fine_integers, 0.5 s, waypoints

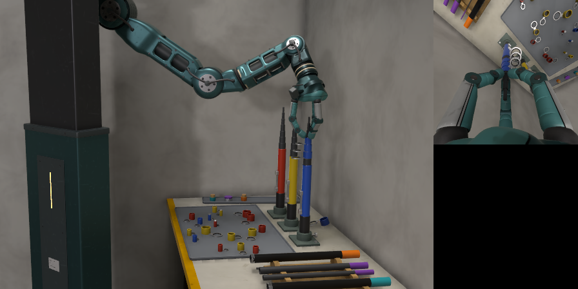R 310 -515 317, 1 -2 -100, 47 88 -1, 8, tips 0 -12 152, 11 6 151, -10 6 151. Base. Camera -1062 -1232 548, 79 59 -17, 61 -80 1
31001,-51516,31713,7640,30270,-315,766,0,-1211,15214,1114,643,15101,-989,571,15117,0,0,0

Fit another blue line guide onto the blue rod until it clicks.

30790,-51177,36488,7695,30440,-25,407,0,-1189,15192,1064,564,15091,-923,540,15130,2,0,0
